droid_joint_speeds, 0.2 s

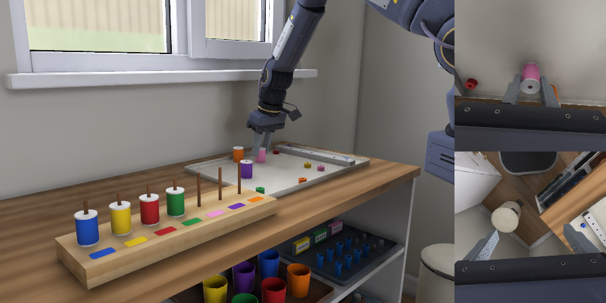R joints -45 27 -9 102 -13 64 43, 377 -10 292, 0 0 -100, 0 100 0, 110. L joints 24 49 -12 83 -20 24 21, 520 485 41, 21 15 -97, -59 80 0, 30. Torso joints 541. Base. Camera -527 665 289, 97 -8 -23, -8 -100 0

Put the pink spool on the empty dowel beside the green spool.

[0.00, 0.00, 0.00, 0.01, 0.00, 0.00, 0.00, 0.00, 0.01, -0.16, -0.01, 0.12, -0.02, -0.01, -0.03, 0.76, 0.001, 0.000, 0.000, 0.00]
